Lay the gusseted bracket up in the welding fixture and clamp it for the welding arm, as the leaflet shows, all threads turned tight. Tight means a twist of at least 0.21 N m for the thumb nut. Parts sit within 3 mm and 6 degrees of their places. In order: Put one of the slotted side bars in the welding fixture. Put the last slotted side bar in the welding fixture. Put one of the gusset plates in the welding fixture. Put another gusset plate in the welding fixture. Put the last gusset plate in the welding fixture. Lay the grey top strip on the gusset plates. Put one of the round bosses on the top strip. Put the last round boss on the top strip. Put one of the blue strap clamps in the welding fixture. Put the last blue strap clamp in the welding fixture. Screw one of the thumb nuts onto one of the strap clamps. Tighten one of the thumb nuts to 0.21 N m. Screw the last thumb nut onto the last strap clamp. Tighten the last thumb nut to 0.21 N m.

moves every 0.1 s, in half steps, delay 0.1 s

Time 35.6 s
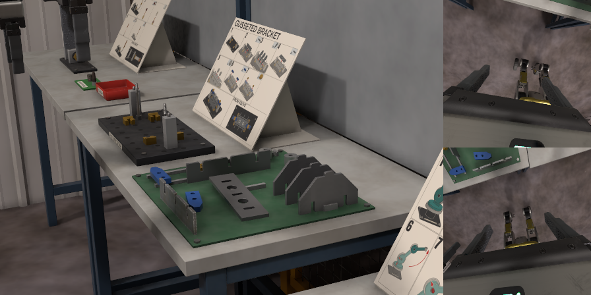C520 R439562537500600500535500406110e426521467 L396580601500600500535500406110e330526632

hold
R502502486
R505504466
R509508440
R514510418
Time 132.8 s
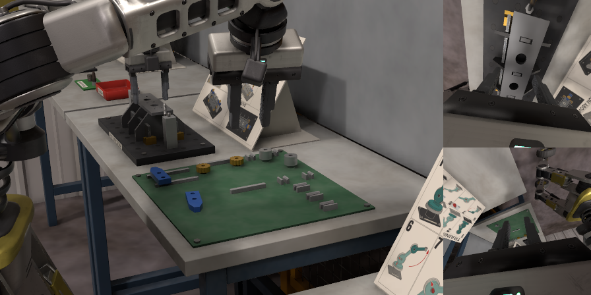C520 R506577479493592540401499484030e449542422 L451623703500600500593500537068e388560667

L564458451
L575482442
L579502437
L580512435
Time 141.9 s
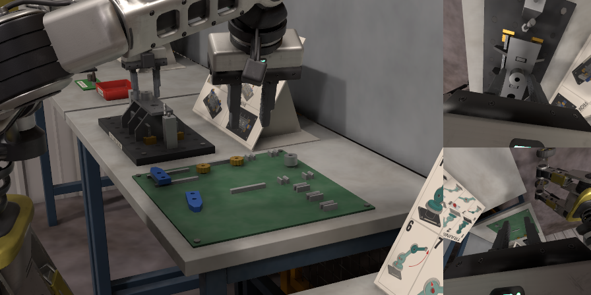C520 R506577479493592540401499484030e449542422 L447626711500600500593500538045e390560668

L500466500
L515456486
L541464463
L564482445
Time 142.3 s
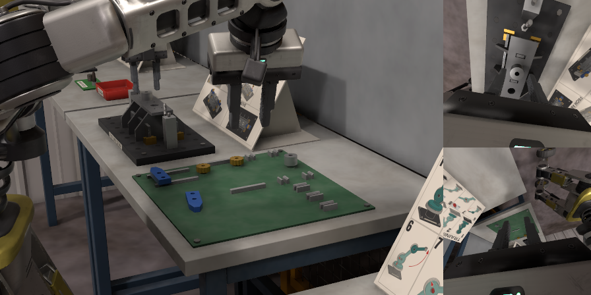C520 R506577479493592540401499484030e449541422 L448620710500600500592500538045e390559667

L575502436
L578512433
L578514433
L576516434
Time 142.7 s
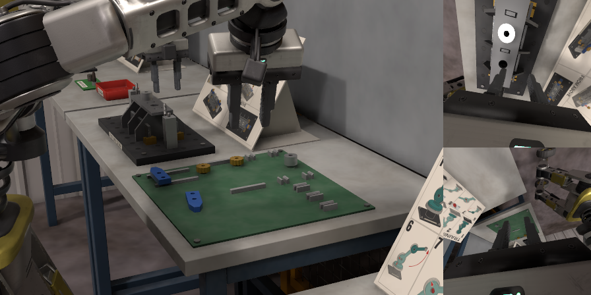C520 R506577479493592540401499484030e449541422 L466619694500600500592500538045e400562670

L576516434
L578514433
L578514433
L578516433
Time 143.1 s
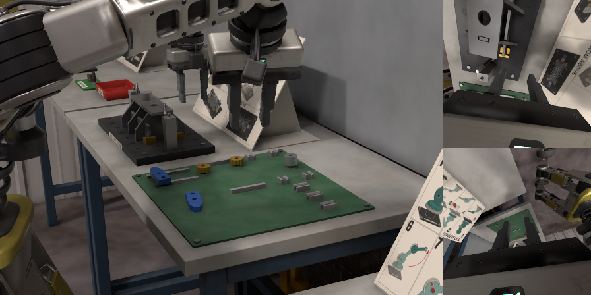C520 R506577479493592540401499484030e449541422 L483623679500600500593500538045e414568670

L578516435
L578514435e574518486
L576514432e578512481
L576514432e577516474
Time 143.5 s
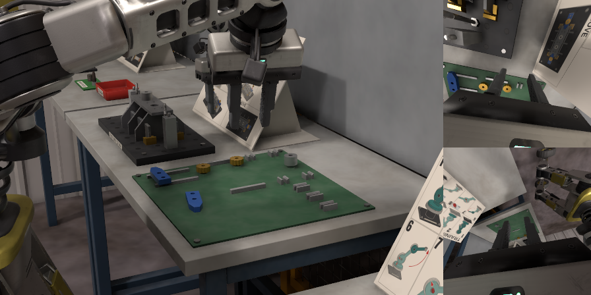C520 R506577479493592540401499484030e449542422 L498626666500600500592500538045e426571668

L578514433
L578516435
L576516434
L576516434
